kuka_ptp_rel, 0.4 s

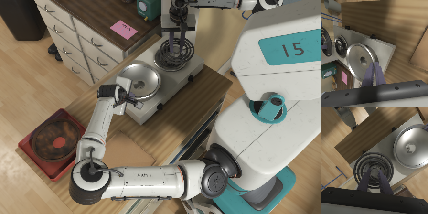R joints 112 16 -105 67 -67 91 -94, 545 -93 169, 0 0 -100, 61 80 0, 29. L joints -51 124 47 111 -65 43 -105, 499 186 117, 30 -43 -85, -48 70 -53, 8. Torso joints 341. Base. Camera -38 473 1043, 40 -32 -86, -64 -77 0

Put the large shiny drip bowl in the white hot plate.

R: GRIP(0.0)
L: PTP_REL {A1 -1.11, A2 -0.99, A3 0.07, A4 -0.03, A5 0.30, A6 -1.12, A7 -1.21}
L: GRIP(0.1)
